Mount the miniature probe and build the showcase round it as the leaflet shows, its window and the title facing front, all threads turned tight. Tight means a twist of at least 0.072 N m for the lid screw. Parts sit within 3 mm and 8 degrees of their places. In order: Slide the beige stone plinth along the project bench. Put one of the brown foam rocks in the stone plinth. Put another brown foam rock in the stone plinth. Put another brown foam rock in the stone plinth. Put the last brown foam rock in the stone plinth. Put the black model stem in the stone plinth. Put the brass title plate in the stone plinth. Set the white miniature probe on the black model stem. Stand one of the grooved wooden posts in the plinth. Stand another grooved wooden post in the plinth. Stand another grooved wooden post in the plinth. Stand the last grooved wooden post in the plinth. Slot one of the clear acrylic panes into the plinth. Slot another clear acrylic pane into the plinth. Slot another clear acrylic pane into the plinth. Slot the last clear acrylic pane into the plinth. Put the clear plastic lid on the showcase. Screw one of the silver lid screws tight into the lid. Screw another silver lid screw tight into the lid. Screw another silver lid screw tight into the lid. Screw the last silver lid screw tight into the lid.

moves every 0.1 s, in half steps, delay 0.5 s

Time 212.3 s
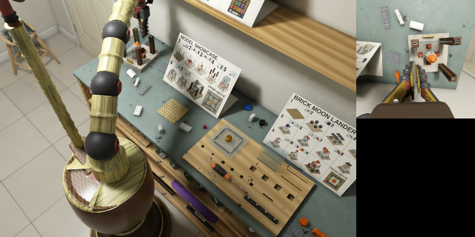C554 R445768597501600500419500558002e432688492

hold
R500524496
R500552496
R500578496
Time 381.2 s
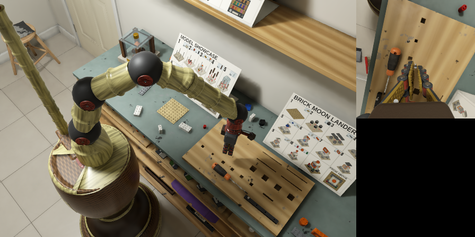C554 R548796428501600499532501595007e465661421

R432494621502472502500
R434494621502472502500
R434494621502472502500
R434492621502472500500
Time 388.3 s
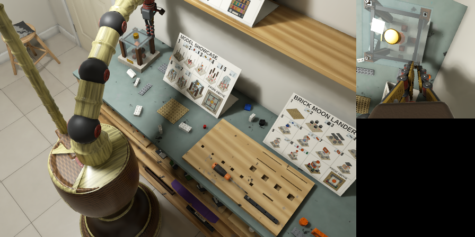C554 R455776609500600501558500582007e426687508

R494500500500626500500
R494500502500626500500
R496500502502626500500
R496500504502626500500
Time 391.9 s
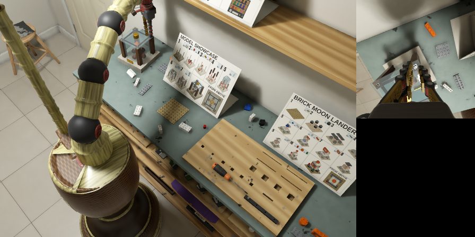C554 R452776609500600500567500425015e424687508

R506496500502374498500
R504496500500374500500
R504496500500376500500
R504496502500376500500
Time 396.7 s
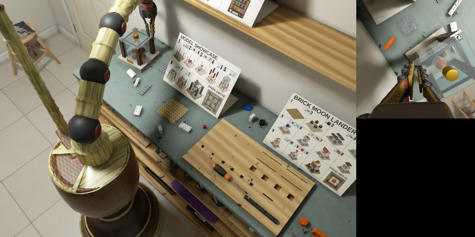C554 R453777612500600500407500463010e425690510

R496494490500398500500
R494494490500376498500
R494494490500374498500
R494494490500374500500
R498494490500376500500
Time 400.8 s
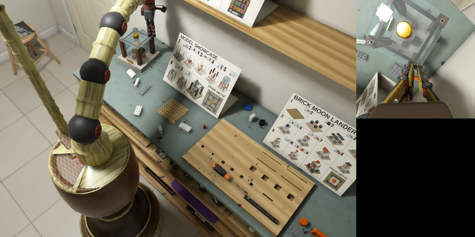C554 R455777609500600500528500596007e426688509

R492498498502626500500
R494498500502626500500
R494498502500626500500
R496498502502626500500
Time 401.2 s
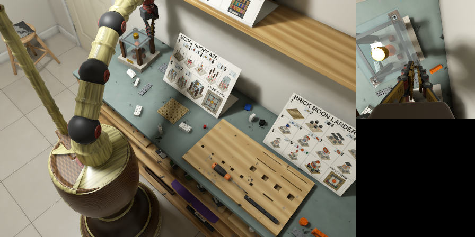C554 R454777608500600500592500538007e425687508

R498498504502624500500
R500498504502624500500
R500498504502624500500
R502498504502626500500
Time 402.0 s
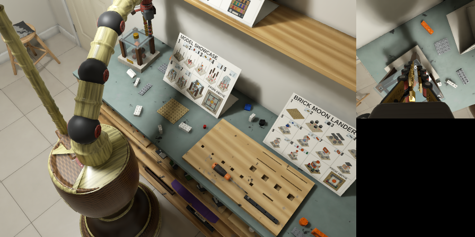C554 R452777610500600500516500401007e424688509

R506498496502576500507
R502498496502530500500
hold
hold
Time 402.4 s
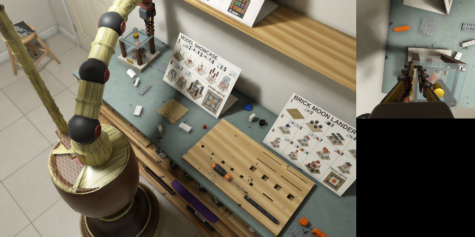C554 R452777611500600500433500426008e425690510

hold
hold
hold
R496496492500448500500
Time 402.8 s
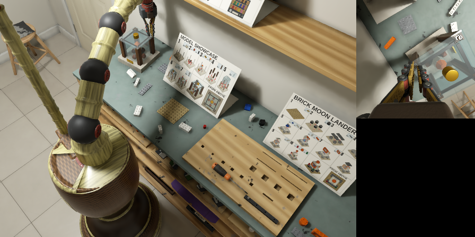C554 R453777612500600501407500463009e425690510

R494494490500398500500
R494494490500376500500
R496494490500376498500
R496494490500376498500
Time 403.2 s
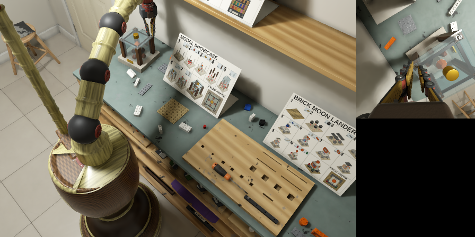C554 R453777612500600501407500463014e425690510

R498494490500374500500
R500494490500374500500
R502496490500376500500
R502496490500376500500
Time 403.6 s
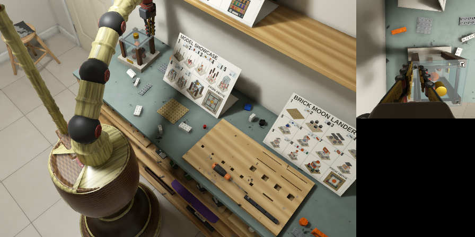C554 R452776611500600500461500408015e424688509

R504496490500376500500
R504496492500376500500
R506496494500376500500
R506496496500376500500
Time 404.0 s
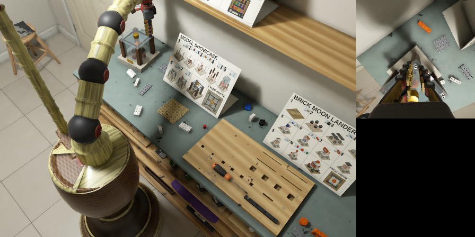C554 R452776609500600500548500413015e424687508

R506494496502376500500
R506494498502374498500
R506496498500374498500
R504496500500376498500
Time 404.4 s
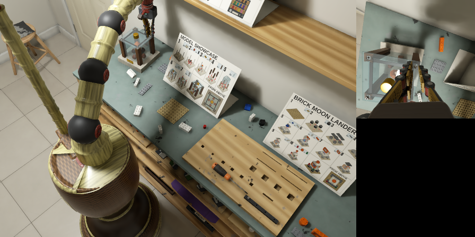C554 R453776608500600500599500483015e425686508

R502498502500376500500
R502496502500376500500
R500496502500376500500
R498496504502376500500
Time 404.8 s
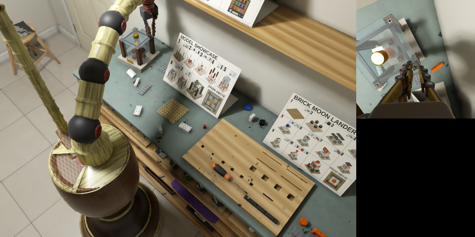C554 R455776609500600500574500567015e425687508

R496498502502374500485
R496500500502374498500
R496500500500384498500
R496500498500426500500
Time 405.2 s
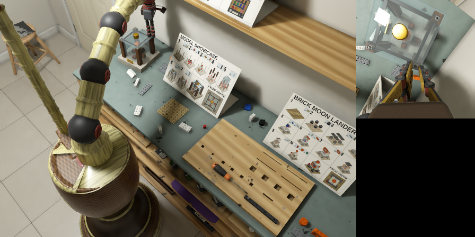C554 R455776610500600500494500600015e426689509

hold
R500498496500496500500
hold
hold
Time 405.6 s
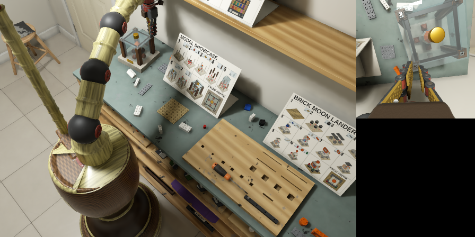C554 R455777611500600500419500559011e426690510

hold
R502498494502550500500
R504498492502600500500
R504498490500624500500
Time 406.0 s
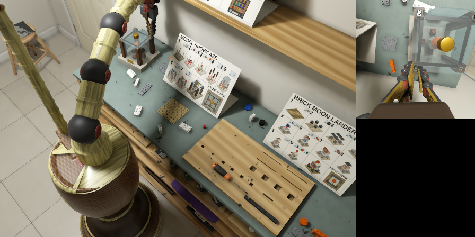C554 R454777611500600500412500548008e426691510

R502498490500626500500
R503498488500626500500
R501500488500626500500
R498500490500626502500
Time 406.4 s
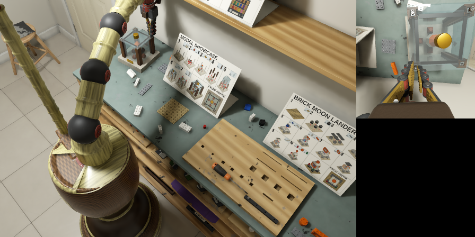C554 R455777611500600501433500574008e426690510

R496500490500624502500
R496500490500624500500
R494500492500624500500
R494500494500624502500
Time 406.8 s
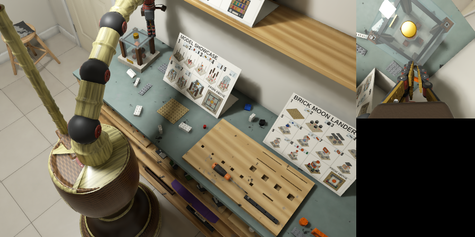C554 R455777610500600501517499598008e426688509

R494500494500626502500
R494500496500626502500
R494500498500624502500
R494500500500624500500
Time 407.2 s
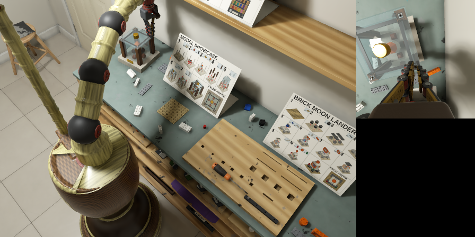C554 R454777609501600501588499548007e425687508

R496500500500624500500
R496500502500626500500
R498500502502626502500
R500500502502624502500
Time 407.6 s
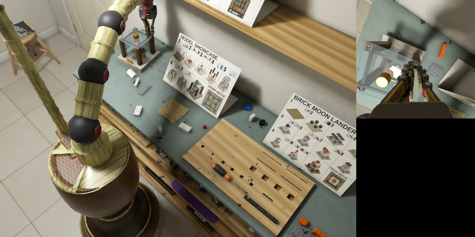C554 R453777608500600500592500461007e425687508

R502500502500624500500
R502500502500624500500
R504500502500624500500
R504500500500624500500
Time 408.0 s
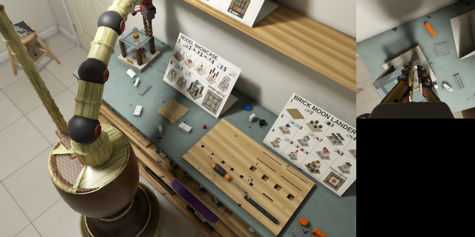C554 R452777610500600500527500404007e424688509

R506500500500618500510
R504500498500576500507
hold
R500500496502504498500
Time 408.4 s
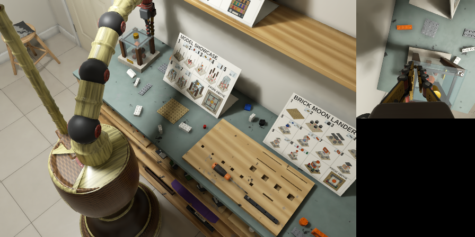C554 R452777611500600500442500419007e425689510

hold
hold
hold
hold
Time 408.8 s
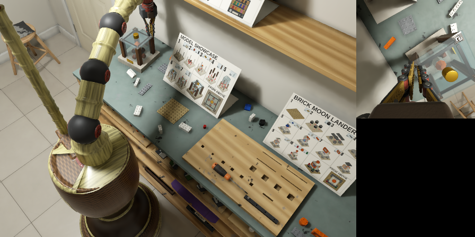C554 R453777612499600500407499462008e425691511

R496498494500450500500
R494494492500400500500
R494494490500374500500
R494494490500374500500
R496494490500374500500
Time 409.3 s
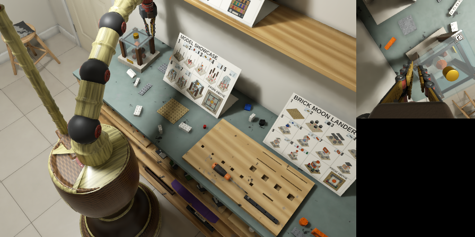C554 R453777612500600501407501463014e425690510

R498494490500376500500
R500494490502376498500
R503496488502376498500
R503496488500374500500
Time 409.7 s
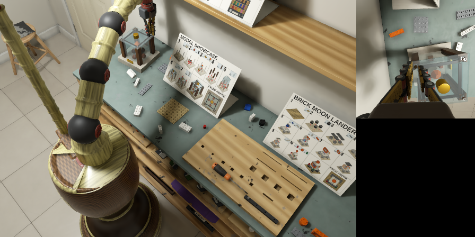C554 R452776611500600500452500413014e424688509

R504496492500374500500
R506496494500376500500
R506496494500376498500
R506494494500376498500
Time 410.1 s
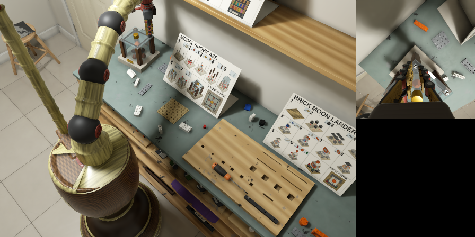C554 R452776610500600501538501408014e424686508

R504494496500376498500
R506496498500376500500
R506496500500376500500
R504496500500376500500
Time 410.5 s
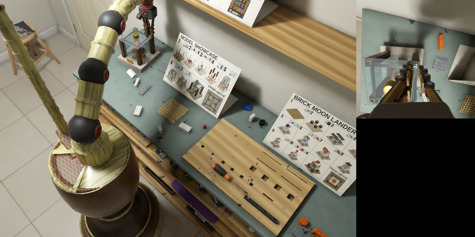C554 R453776609500600501596501472014e425686508

R502496502500374500500
R500496502502374498500
R500496504502376498500
R498496502502376500500
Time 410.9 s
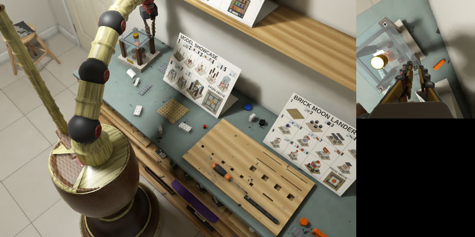C554 R454776609500600500582500558014e426687508

R498498502500376500485
R496502502500376500500
R494502500500384498500
R496502498502424500500
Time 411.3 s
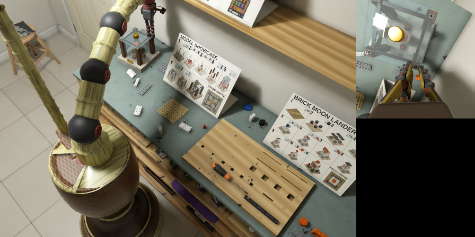C554 R455776610500600500505500600014e426688509

R498500496502470500500
R500500496
hold
hold
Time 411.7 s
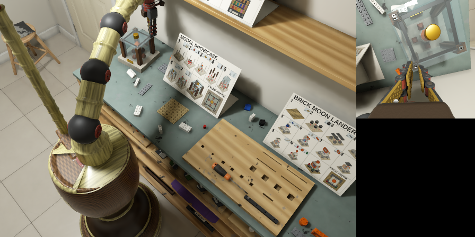C554 R455776611500600500426500567014e426690510

hold
R502500494500550500500
R504500492500600500500
R504500490500624500500
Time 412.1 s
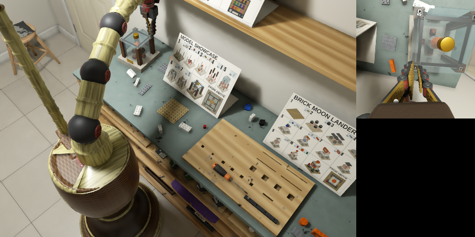C554 R454777611500600501412500548007e426690510

R502500490500628500500
R501500488500628502500
R501500488500626502500
R498500490500626502500
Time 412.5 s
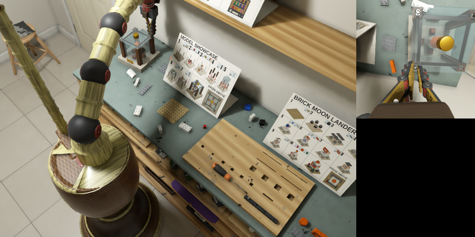C554 R455777611500600501425500566007e426690510

R496500490498628500500
R494500492498628500500
R494500492500626500500
R494500494500626502500
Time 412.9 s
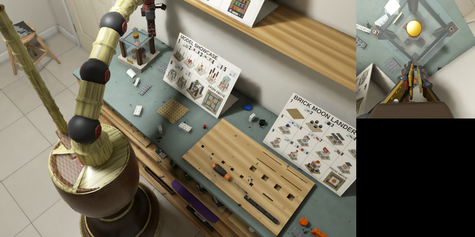C554 R455777610500600501505499600007e426688509

R494500496500628502500
R494500498500628502500
R494500498500626500500
R494500500502626500500
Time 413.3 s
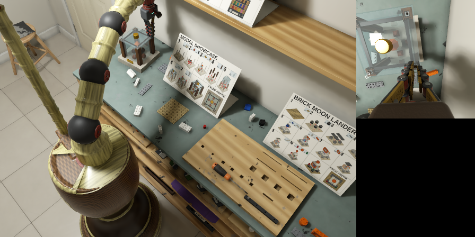C554 R454777609500600500581500559007e425687508

R494500500502628500500
R496500502500628500500
R498500502500626502500
R500500502502626502500
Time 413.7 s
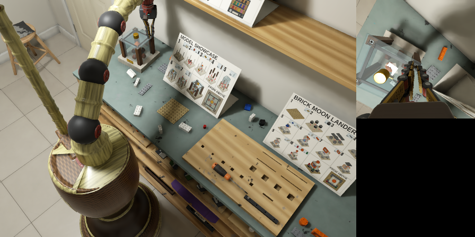C554 R453777608500600500596500473007e425687508

R502502502502626500500
R502502502500628500500
R504502502500628500500
R506502500500626500500
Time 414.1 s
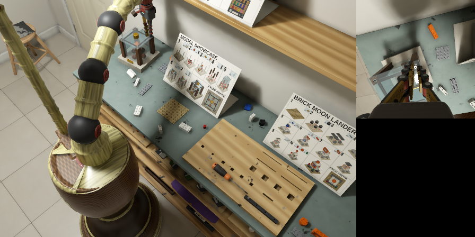C554 R452777609500600500539500408007e424688509

R506502500500626500500
R506502498500626500500
R506502496500618500510
R504502496500578500507
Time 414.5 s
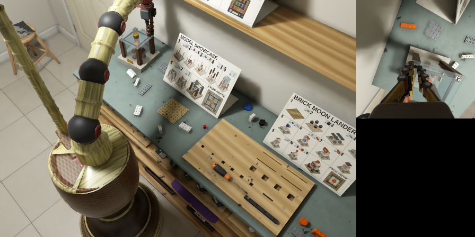C554 R452777611500600500452500412007e425689510

hold
hold
hold
hold
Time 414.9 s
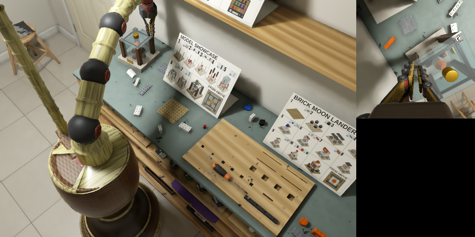C554 R453777612500600500402500481007e425691510

hold
hold
R498498494500452500500
R494494494500402500500
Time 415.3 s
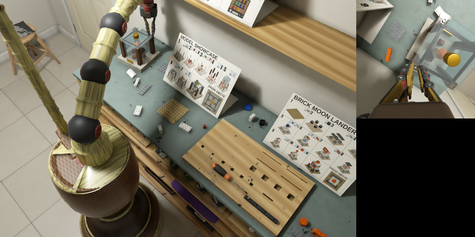C554 R454777612500600500400500504013e425691511

R492494494502378498500
R492494492502376498500
R494494490500376500500
R496496490500376500500
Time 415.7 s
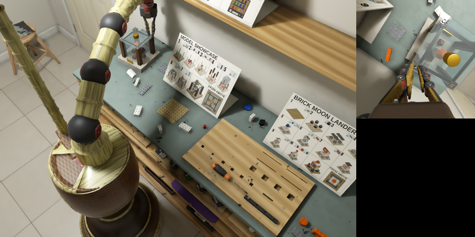C554 R453776612500600500400500493014e425691511

R498496490500376500500
R499494488500374500500
R499494488500374500500
R500496490500376500500
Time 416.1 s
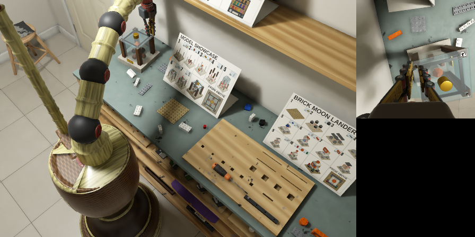C554 R452776611500600500443500418014e424689509

R502496490500376500500
R504496492500376500500
R506496492502376500500
R506496494502376498500
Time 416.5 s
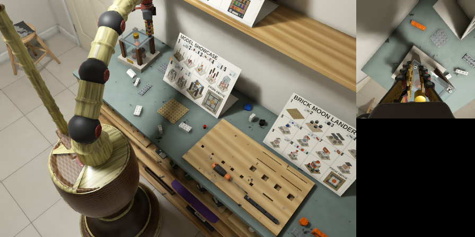C554 R452776609500600500529500404014e424687508

R506494494500376498500
R506496496500376498500
R506498498500376500500
R506496500500376500500
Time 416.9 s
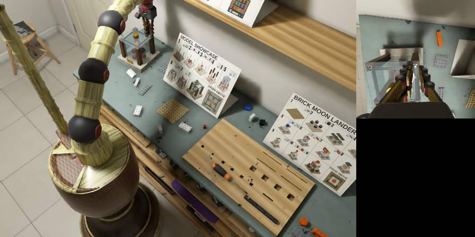C554 R453776609500600500593501462014e425686508

R504494502500376500500
R502496502500376498500
R502496502502376498500
R500496502502376500500
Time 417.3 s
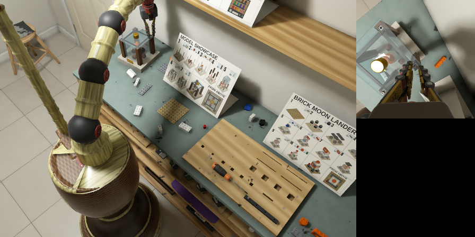C554 R454776609500600500587500549014e425687508

R500496502500376500500
R498500502500374500485
R494502502500374500500
R494502500502384500500
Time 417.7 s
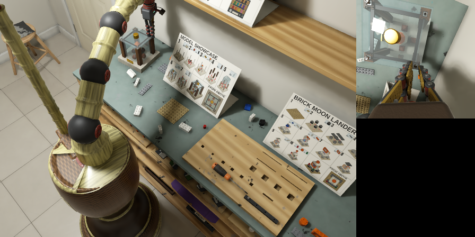C554 R455776610500600500517500599014e426688509

R494502498502426500500
hold
R498502498500494500500
hold
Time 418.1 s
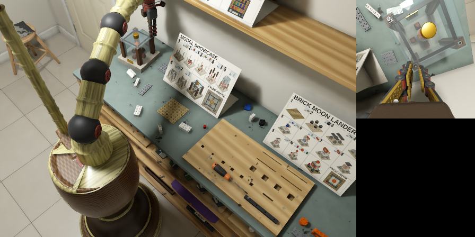C554 R455776611500600500433500574014e426690510

hold
hold
R502502494500552500500
R504502492500602500500
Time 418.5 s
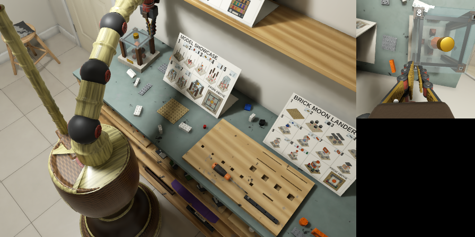C554 R454777611500600500412500548008e426690510

R504502490500624500500
R504502490500626500500
R503502488500628500500
R501502488500628500500
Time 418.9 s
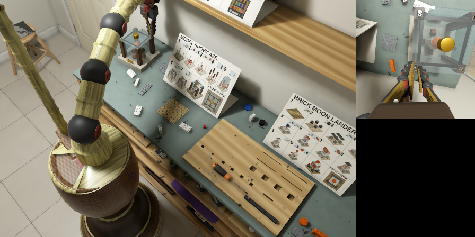C554 R454777611500600500418500558007e426691510

R498502490500628500500
R496502490500628500500
R496502490500626502500
R494502492500626502500
